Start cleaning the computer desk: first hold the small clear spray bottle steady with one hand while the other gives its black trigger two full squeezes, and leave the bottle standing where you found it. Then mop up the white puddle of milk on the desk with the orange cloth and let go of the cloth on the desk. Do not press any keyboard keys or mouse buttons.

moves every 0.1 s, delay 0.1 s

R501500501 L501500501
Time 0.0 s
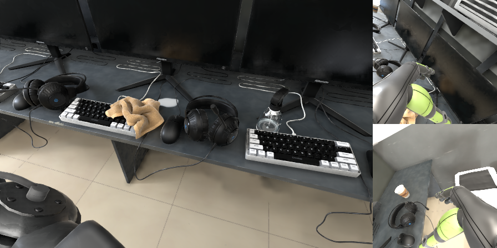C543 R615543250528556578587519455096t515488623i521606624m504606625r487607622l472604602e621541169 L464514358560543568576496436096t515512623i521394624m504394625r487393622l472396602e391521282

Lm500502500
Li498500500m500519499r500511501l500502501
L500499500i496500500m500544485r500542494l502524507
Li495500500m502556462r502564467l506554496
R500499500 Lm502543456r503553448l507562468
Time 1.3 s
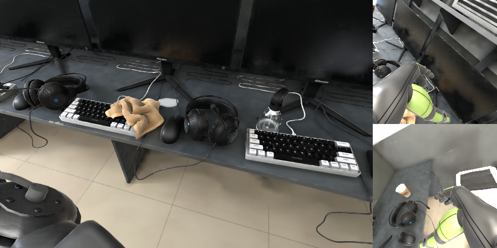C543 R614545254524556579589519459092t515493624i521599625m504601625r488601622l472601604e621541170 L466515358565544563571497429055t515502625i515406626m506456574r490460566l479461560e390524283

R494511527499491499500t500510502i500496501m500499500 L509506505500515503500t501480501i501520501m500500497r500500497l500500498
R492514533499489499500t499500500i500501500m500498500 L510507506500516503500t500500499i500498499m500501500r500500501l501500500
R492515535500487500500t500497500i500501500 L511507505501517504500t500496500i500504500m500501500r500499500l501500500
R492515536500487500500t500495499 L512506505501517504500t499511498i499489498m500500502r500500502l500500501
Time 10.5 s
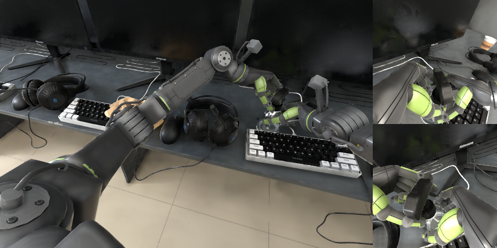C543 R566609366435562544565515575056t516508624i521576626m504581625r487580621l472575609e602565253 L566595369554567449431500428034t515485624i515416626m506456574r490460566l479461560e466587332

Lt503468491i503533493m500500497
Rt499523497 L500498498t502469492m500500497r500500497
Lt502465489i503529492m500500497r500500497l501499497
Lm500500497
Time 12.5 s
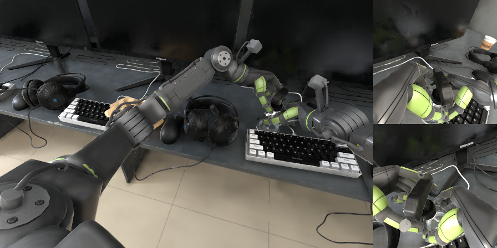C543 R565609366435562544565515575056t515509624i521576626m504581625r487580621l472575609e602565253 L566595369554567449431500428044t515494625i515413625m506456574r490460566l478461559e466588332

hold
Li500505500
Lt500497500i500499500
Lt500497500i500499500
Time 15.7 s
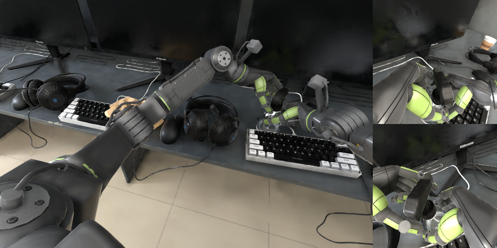C543 R565609366435562544565515575056t515508624i521576626m504581625r488580622l472575609e602565253 L566595369554567449431500428047t515496624i515410625m506456574r490460566l478461560e466588332

Rt501532495i499481496m500491498r500496500
Rt502534494i499480495m500490498 Le507505497
Rt502536493i499479495m501488498l500498500 Le512510494
Rr500495500 Le513511493
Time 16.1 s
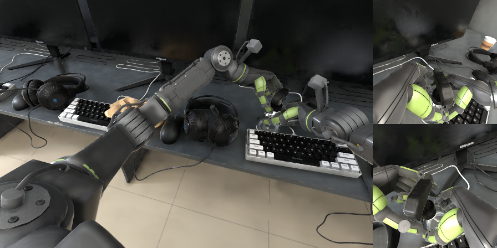C543 R566609366435562544565515575055t515509624i521576626m504581625r487580622l472574609e602565253 L566595369554567449431500428047t515496624i515410625m506456574r490460566l478461560e468590330

Rt502532494i500481496m501490498 L500498499t500503500i500497500e513510493
Rt500515499i500491499m500496499r500498500l500501500 L497495501t500504500i500496500e510504497
Rt500499500i500501500m499501500r500501500l500502500 L494490505
Rt500497500i499503500m499503500r500503500l500504500 L490483509
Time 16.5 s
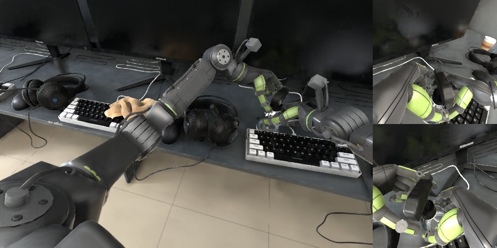C543 R565609366435562544565515575057t515507624i521576626m504581625r487580622l472574609e602565253 L565594370553567449431500428052t515499624i515407625m506456574r490460566l478461560e471592329

Rt500496500i499505500m500505500r500505500l500506500 L486479512
Rt500490500i500518500m500513500r500513499l500517499 L482478513
Rt500484499i500520499m500516500r500517499l500521497 L479480513
Rt500490500i500516499 L472487510
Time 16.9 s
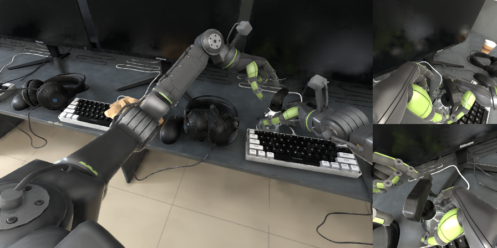C543 R565609366435562544565515575081t515497624i521592626m504593626r487592622l472591608e602565253 L557585376554567449431500428053t515499624i515407625m506456574r490460566l478461560e469586332

Rt500497500r500508500 L463494507501500501500
R503495496i500502500l500504498 L454503504502500501500
R507490494t500502500 L450507502502500501500
R511485490 L448511501501499501500
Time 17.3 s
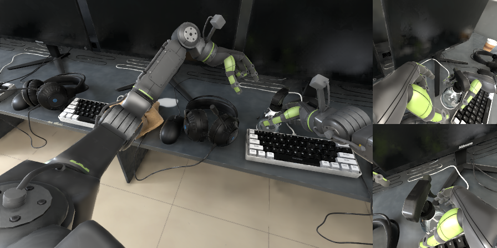C543 R567607365435562544565515575091t515494624i521599625m504599625r487600622l472599605e603564251 L538586379553569450431501427053t515499624i515407625m506456574r490460566l478461560e455589331

R515481487e512488489 L447511500501499502500
R518479486e513486487 L447511500501500502500
R517478485 L448511501501500501500
R515477482 L448512501501500501500
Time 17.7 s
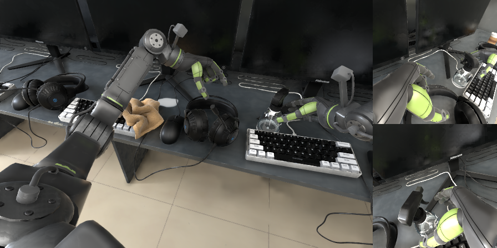C543 R575597359435562544565515575090t515494624i521599625m504599625r487600622l472600605e609558246 L512592380552571452432501426053t515500624i515407625m506456574r490460566l478461560e438592327

R514474480 L447510500502499502500
R513473477 L447509499503499503500
R511471475 L447507498504498504500
R509476478 L447504496506497506500
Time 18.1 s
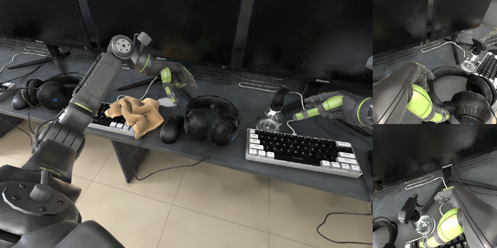C543 R580587351435562544565515575090t515494624i521599625m504599625r487600622l472600605e616553236 L492595380551575457434501425053t515500624i515407625m506456574r490460566l478461560e422592320

R505483484 L447501494509496509500
R502490491 L454497492511495511500
L462494491512494512500
L471491490512494512500
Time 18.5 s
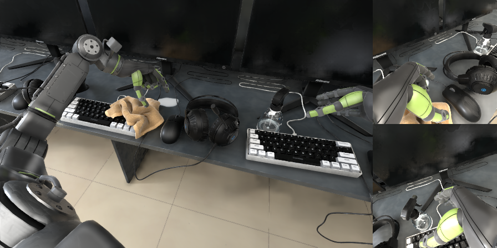C543 R582583347435562544565515575090t515494624i521599625m504599625r487600622l472600605e618551233 L472595378541587473439504420053t515500624i515407625m506456574r490460566l478461560e407587311

R501500499 L478488489513494512500
L484487489513494512500
L487486489512494512500
L490486488512494512500
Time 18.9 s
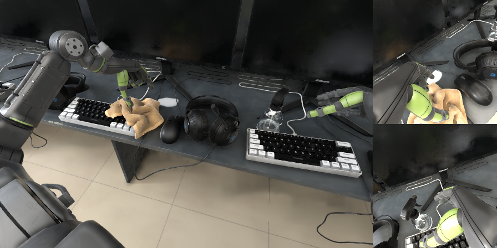C543 R582583347435562544565515575090t515494624i521599625m504599625r487600622l472600605e618551233 L463591374526596494446510416053t515500624i515407625m506456574r490460566l478461560e401587304

L491486488513494513500
L491486489513494513500
L491486489512494512500
L491487489512494511500
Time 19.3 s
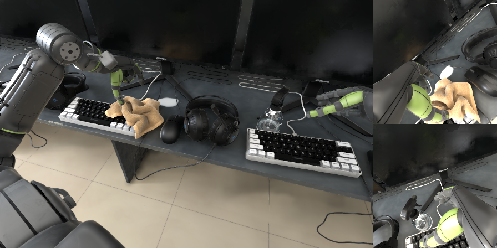C543 R582583347435562544565515575090t515494624i521599625m504599625r487600622l472600605e618551233 L458585371507599515451516414053t515500624i515407625m506456574r490460566l478461560e399587301

L492488489511495511500
L494490491508496509500
L496493494506497506500
L498496497
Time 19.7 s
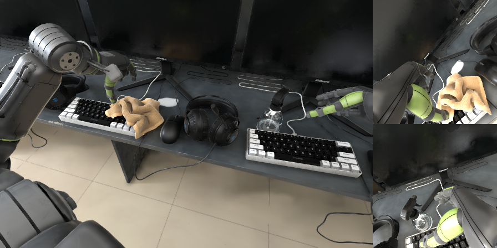C543 R582583347435562544565515575090t515494624i521599625m504599625r487600622l472600605e618551233 L455581368493596528455522414053t515500624i515407625m506456574r490460566l478461560e398587300

hold
hold
hold
L501498498
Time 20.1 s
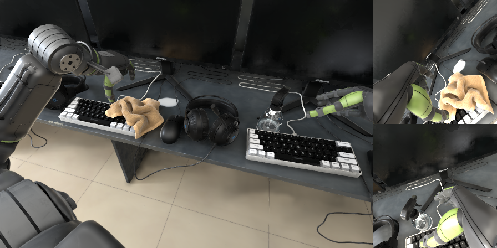C543 R582583347435562544565515575090t515494624i521599625m504599625r487600622l472600605e618551233 L455581368493596528455522414053t515500624i515407625m506456574r490460566l478461560e398587300

hold
Lt500502500i501497500m500500506r500500502l501500500
Lt500506500i503493500m499492527r500500518l502503508
Lt500510499i505493500m498467546r499486543l500497531
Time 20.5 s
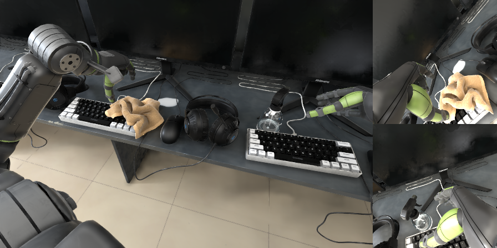C543 R582583347435562544565515575090t515494624i521599625m504599625r487600622l472600605e618551233 L455581368493596528455522414057t515502625i516403625m506457583r490461570l479462561e398587300

Lt500510499i505491499m498444543r495448553l496469547
Lt500507499i502495499m499450524r498441538l490441537
Li502496499m499466506r499452513l492440513
Lm500485500r501479499
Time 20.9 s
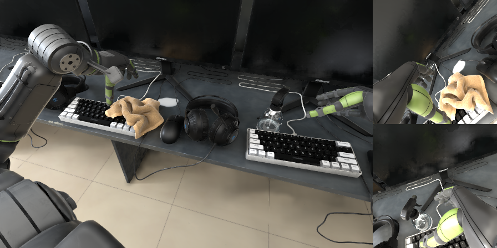C543 R582583347435562544565515575090t515494624i521599625m504599625r487600622l472600605e618551233 L455581368493596528455522414096t515512623i520395624m504401626r487406624l471411609e398587300

Lr501487498l502488495
Lr500492499l501494497
L500501499t500491501i500510501m500511499r500508499l500505502
L499506501i500512501r500511500l500504502
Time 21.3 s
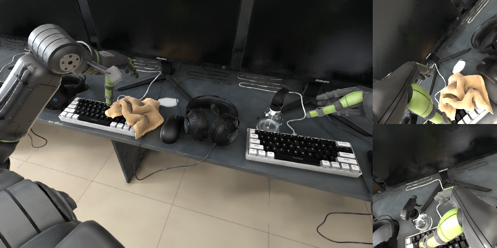C543 R582583347435562544565515575090t515494624i521599625m504599625r487600622l472600605e618551233 L455581368493596528455522414096t515510623i521396625m504396626r488396622l472400604e398587300

L498514503t500492501i500512501m500511500r500511500l500503501
L497524505t500494500i500504500m500506500r500504500l500501501
L497530507m500501500l500503501
L497531508t500488501i500505500m500503500
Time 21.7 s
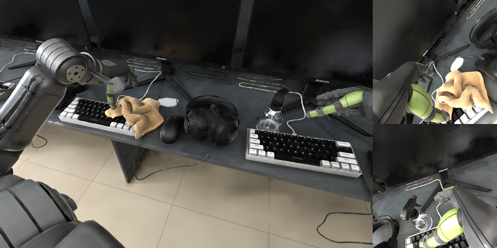C543 R582583347435562544565515575090t515494624i521599625m504599625r487600622l472600605e618551233 L454593371493596528455522414077t515500624i521407626m504407625r488407622l472406607e399594296

L497529507t500496500i500501500m500501500
L498524505t499500500l500501500
L498519504t500504500l500501501e500506491
L499513503t500503500l500502501
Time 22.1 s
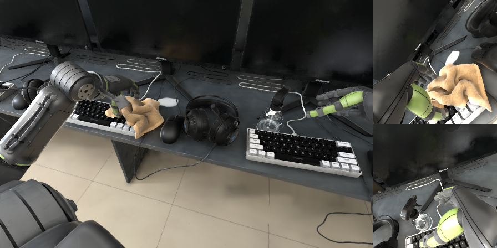C543 R582583347435562544565515575090t515494624i521599625m504599625r487600622l472600605e618551233 L452603374493596528455522414074t515498625i521409626m504408625r488407622l472407608e399599291

L500509502
L500504500l500499500
hold
hold
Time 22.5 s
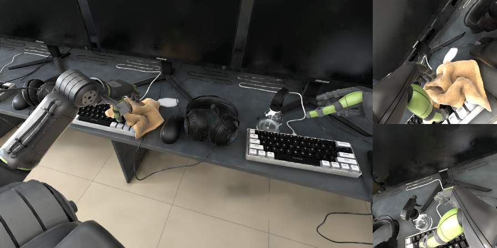C543 R582583347435562544565515575090t515494624i521599625m504599625r487600622l472600605e618551233 L452605375493596528455522414075t515498625i521409626m504408625r488407622l472407608e400600290

hold
hold
Lt502489500i500512500m500510500r500512500l497499500
Lt503475500i501511501m499507502r498511500l497510503
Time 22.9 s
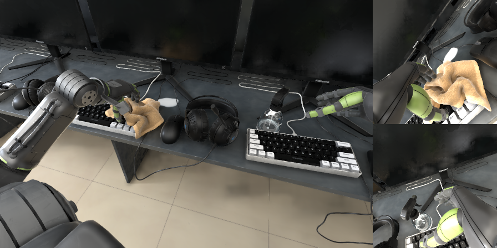C543 R582583347435562544565515575090t515494624i521599625m504599625r487600622l472600605e618551233 L452605375493596528455522414071t515497625i521411626m504410625r488409622l472407608e400600290

Lt502477501i502511501m499508501r497512500l498511503
Lt501481500i502509500m499508500r498510500l498511503
Lt502482499i501510500m500510500r499510500l499511502
Lt502481497i500510499m500509499r500509499l499511501
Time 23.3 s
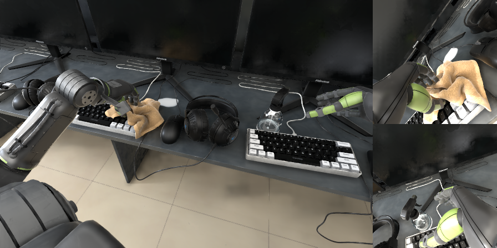C543 R582583347435562544565515575090t515494624i521599625m504599625r487600622l472600605e618551233 L452605375493596528455522414032t518470625i523425626m503422626r485425622l468420612e400600290

Li499508499m500509499r501509499l500511501
Li499509499m500509499r501509499l501511500
Li499508499m500508499r501508499l502510499
Li499507499m501508499r501508499l503509499
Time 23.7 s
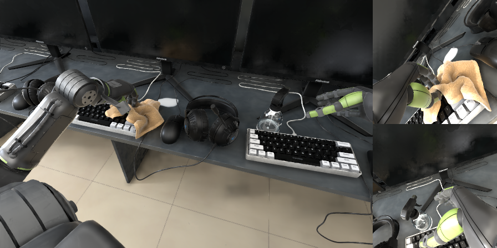C543 R582583347435562544565515575090t515494624i521599625m504599625r487600622l472600605e618551233 L452605375493596528455522414008t519457623i522435625m503433625r486435621l469434612e400600290

Li499508499m501508499r501508499l503507499
Li499508498m501508498r501508498l503506499
Li499509498m500508498r501508498
Li499509497m500509497r501508498l501502499
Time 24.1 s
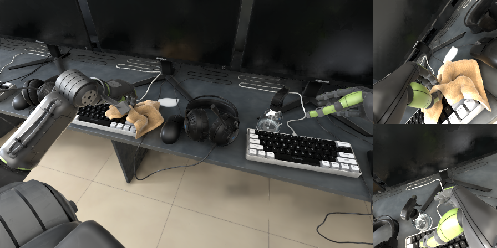C543 R582583347435562544565515575090t515494624i521599625m504599625r487600622l472600605e618551233 L452605375493596528455522414003t519459623i521440625m504441623r487445619l472442611e400600290

L500495499t501497499i499509497m500508497r501507498l500501499
L500489499i499509497m501508497l500501499
L501481499i500509497l501502499
L501473499i500509497l501503498
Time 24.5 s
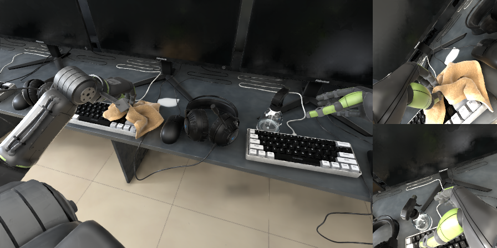C543 R582583347435562544565515575090t515494624i521599625m504599625r487600622l472600605e618551233 L453600375493596528455522414000t519461624i521443625m505450621r488452617l473445609e399598292

L501468500i500509497
L503467502i499509497l501502498
L506463505501500499500i499509497l502503498
L510459508502500497500
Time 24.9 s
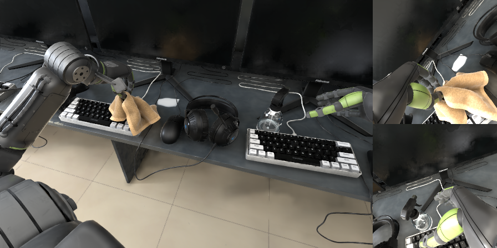C543 R582583347435562544565515575090t515494624i521599625m504599625r487600622l472600605e618551233 L454587376493596529455523414000t520462624i522444625m505451620r488452617l474448607e398589300

L512458509502500497500
L512460510501501497500
L509467508501501497500
L506477505
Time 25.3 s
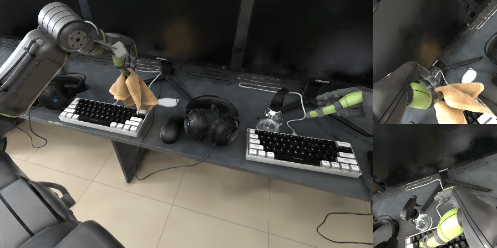C543 R582583347435562544565515575090t515494624i521599625m504599625r487600622l472600605e618551233 L459570381498595530455526414000t520462624i522444625m505451620r488452617l475449606e397574307

L504487502
L502493500501500499500
L501498499
hold
